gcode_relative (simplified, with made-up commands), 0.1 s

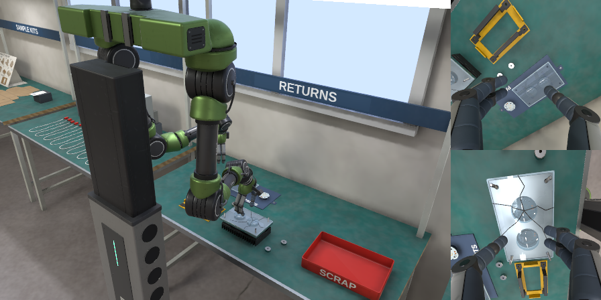R 394 -127 903, -1 0 -100, -100 1 1, 59, tips 0 -39 145, 12 38 147, -12 38 146. L 542 150 1000, -2 0 -100, 70 71 -1, 60, tips 0 39 146, 12 -38 147, -12 -38 147. Base. Camera -677 -916 1862, 68 58 -45, 65 -76 0

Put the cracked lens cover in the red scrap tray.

T1 G91 G1 X-0.2 Y-0.3 Z-0.7 A0.0 B0.0 C0.0 S59.8
T2 G91 G1 X0.0 Y0.0 Z0.0 A0.1 B-0.1 C-0.7 S60.0
